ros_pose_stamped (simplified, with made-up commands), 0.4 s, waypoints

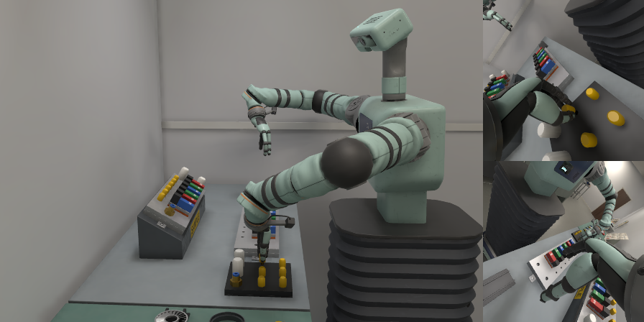R 376 -300 218, 0 0 -100, -28 96 0, 80, tips 13 -7 104, 18 86 105, 4 86 105. L 366 204 47, 0 0 -100, 1 100 0, 10, tips 12 -26 105, 18 -48 105, 3 -49 105. Base. Camera 344 1320 549, 7 -97 -22, -100 -7 0
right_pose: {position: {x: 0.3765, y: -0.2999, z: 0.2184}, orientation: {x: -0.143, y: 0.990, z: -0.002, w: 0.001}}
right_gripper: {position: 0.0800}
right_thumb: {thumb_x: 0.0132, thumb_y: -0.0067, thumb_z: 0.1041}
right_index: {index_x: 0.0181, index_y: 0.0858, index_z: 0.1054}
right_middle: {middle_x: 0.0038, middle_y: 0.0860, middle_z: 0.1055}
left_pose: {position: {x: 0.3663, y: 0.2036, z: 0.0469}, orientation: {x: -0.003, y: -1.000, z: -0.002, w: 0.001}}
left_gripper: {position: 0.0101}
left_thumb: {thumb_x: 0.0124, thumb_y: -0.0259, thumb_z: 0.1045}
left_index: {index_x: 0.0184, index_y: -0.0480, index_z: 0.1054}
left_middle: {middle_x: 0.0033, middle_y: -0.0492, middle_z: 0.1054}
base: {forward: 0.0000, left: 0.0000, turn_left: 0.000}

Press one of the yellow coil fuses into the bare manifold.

right_pose: {position: {x: 0.3763, y: -0.2997, z: 0.2184}, orientation: {x: -0.143, y: 0.990, z: -0.002, w: 0.001}}
right_thumb: {thumb_x: 0.0132, thumb_y: -0.0073, thumb_z: 0.1043}
right_index: {index_x: 0.0182, index_y: 0.0859, index_z: 0.1057}
right_middle: {middle_x: 0.0037, middle_y: 0.0859, middle_z: 0.1055}
left_pose: {position: {x: 0.3763, y: 0.1422, z: 0.0956}, orientation: {x: -0.004, y: -1.000, z: -0.002, w: 0.001}}
left_gripper: {position: 0.0000}
left_thumb: {thumb_x: 0.0140, thumb_y: -0.0354, thumb_z: 0.1014}
left_index: {index_x: 0.0177, index_y: -0.0416, index_z: 0.1030}
left_middle: {middle_x: 0.0036, middle_y: -0.0462, middle_z: 0.1041}
base: {forward: 0.0000, left: -0.0001, turn_left: 0.000}
